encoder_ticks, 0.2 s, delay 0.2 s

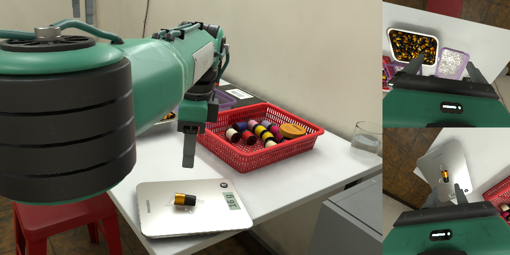R joints 100 54 -101 97 95 -87 79, 609 -324 136, 0 0 -100, 59 81 0, 42. L joints 116 48 -103 90 107 -97 41, 621 308 285, 0 0 -100, 0 100 0, 110. Torso joints 515. Camera 271 -789 470, 53 73 -43, 83 -55 8
3188,2657,900,3153,3134,1064,2943,42,3366,2593,882,3068,3266,945,2512,110,515

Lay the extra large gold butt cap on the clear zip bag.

done
